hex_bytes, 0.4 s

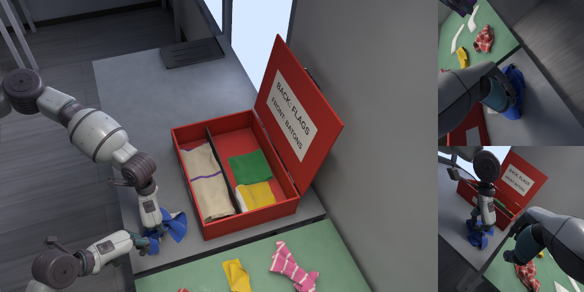R -259 1066 450, 21 97 15, 80 -25 54, 39, tips 21 28 153, 30 88 155, 6 88 154. L -232 1210 640, -1 95 32, -33 -30 89, 0, tips 22 -50 151, 30 -68 154, 6 -72 153. Base. Camera 1254, 0 78 63, 100 0 0

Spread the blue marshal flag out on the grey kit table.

8E082D8E7894878863C9F8028478008007A68008007A580182392572EA138CB7E7FFF800800800800800800800800800800800800
